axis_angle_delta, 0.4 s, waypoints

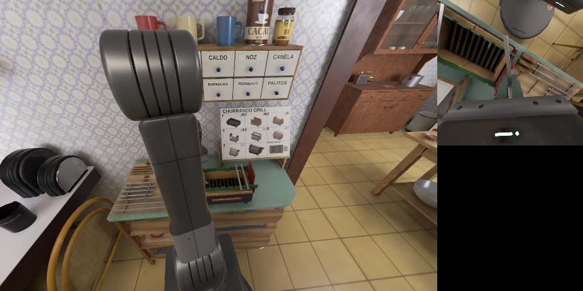R 407 -29 228, 0 1 -100, -44 90 0, 7. Base. Camera -85 -20 749, 77 -18 -61, -23 -97 0

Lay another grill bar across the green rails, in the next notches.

position: -0.4 -12.4 -2.6; rotation: -0.02 0.01 -1.00 25.1; gripper: 0.0
base: 0.0 0.0 0.0
